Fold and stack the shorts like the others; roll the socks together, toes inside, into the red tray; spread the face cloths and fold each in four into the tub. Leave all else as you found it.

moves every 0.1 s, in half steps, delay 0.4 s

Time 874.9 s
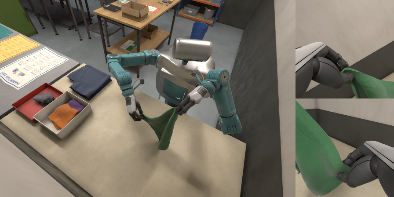C552 R503662351555582484479495402000t516541623i521555625m505554624e452647446 L542620333446580474545554571000t517459623i521443625m504448622e617651335

R495480533500506521500 L512522513507504504500
R494480534497506516500 L512522513506506500500
R494480534495506512500 L509520514504506498500
R495480533495508509500 L508522515505506497500
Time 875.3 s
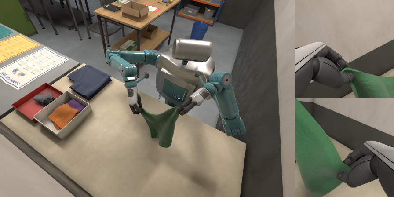C552 R501658357541589482476492403000t516541623i521555625m505554624e452642449 L544623336442579479545552572000t517459623i521443625m504448622e622653335

R496480531496508507500 L508522512505504497500
R499482531496508507500m500496498 L508524512505504497500
R496482531495508509500 L506522514505504497500
R498482530495508509500 L505522515505506497500
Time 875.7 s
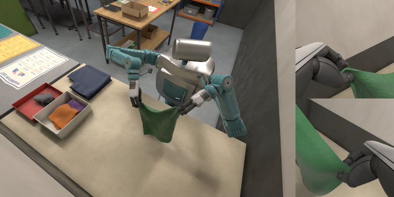C552 R499654364530593478472486405000t516541623i521555625m505554624e451637454 L546628339441579485548549572000t517459623i521443625m504448622e625657335

R499482528495508509500 L505522515505506497500
R499484526495508509500 L505524512505506497500
R500484524493508507500 L505522512505504497500
R500486524493508507500 L502520513505504497500
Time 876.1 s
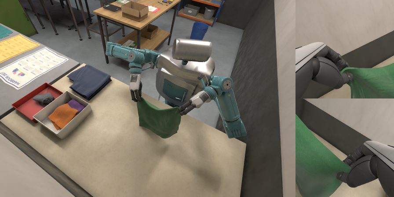C552 R498650371523593473467481407000t516541623i521555625m505554624e451635459 L548633342443581490552545573000t517459623i521443625m504448622e627660335

R501486523495508509500 L501520514505506497500
R503488521496508507500 L502520513505506497500
R503488518495508509500 L502518510505504497500
R502488515495508509500 L499516510505504497500
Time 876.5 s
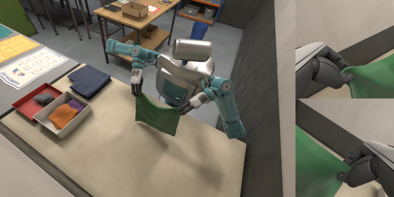C552 R498647376515593467463475411000t515541623i521555625m505554624e451633463 L549638345444583495555542572000t517459623i521443625m504448622e628663335

R504490514496508507500 L501514508504506496500
R503494508 L500508506503504497500
R500498503499502501500
hold
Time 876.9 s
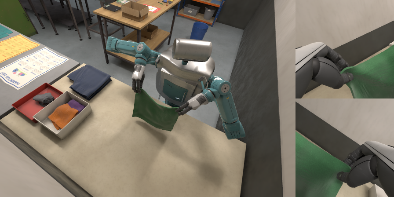C552 R498644380507593463460469414000t515541623i521555625m505554624e451630465 L549642348446584501559537572000t517459623i521444625m504448622e629665335

hold
hold
hold
hold
